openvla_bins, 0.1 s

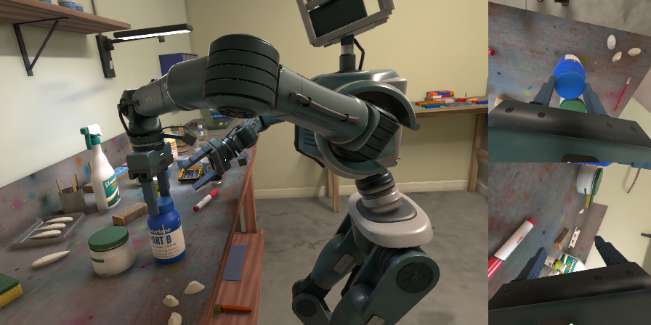R -152 40 903, -76 58 -30, -17 -62 -77, 92. L -180 86 662, 10 95 28, -17 30 -94, 51. Base. Camera 392, -10 -95 -29

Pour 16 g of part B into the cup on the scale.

128 133 116 138 108 138 212 128 128 128 128 128 128 109 128 128 128
